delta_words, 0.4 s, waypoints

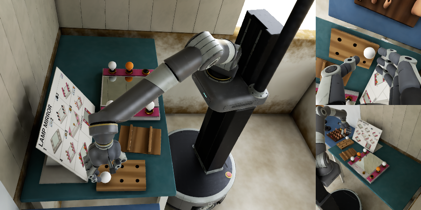R -96 963 537, 0 100 0, -93 0 -36, 49, tips 0 -37 176, 30 35 178, 0 35 178, -30 35 178. Base. Camera 1923, 8 73 68, 99 -11 0

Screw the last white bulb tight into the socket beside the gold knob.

R right 1 down 41 near 3 tipaway 0 open 1t500499500i500500500m500500500r500500500 B500500500
